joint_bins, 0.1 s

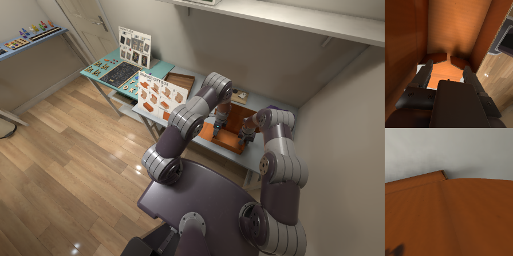R joints -17 67 11 76 -24 31 35, 503 -102 35, 1 -21 -98, 4 -98 21, 22. L joints -11 55 12 90 0 24 -76, 479 105 83, -1 0 -100, -100 -5 1, 75. Torso joints 797. Base. Camera 0 32 857, 45 25 -86, 49 -87 0

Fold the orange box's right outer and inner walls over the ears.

130 127 128 130 135 124 121 50 128 128 128 128 128 128 128 205 128 128 128 128
